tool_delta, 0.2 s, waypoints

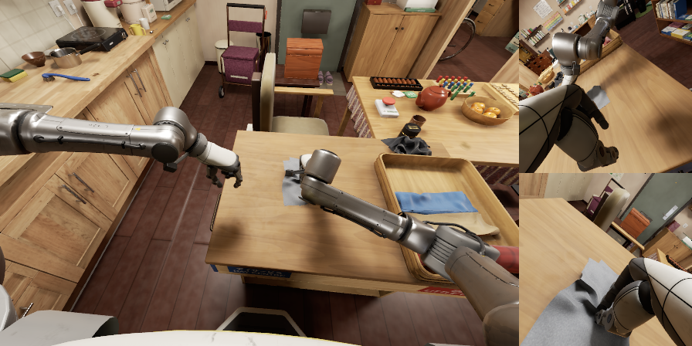R 160 622 480, 0 100 2, 7 -2 100, 0, tips 17 38 134, 19 51 134, 7 49 67, -11 46 60. L -96 516 377, 0 100 0, -100 0 0, 18, tips 15 -27 134, 16 -75 136, 7 -46 80, -11 -44 71. Base. Camera 639, 0 77 63, 100 0 0

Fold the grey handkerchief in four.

R500500496500500500500t505537482i507466478m500500500r500500500 L500500500500500500499t500500500i500500500m500500500r500500500 B500500500
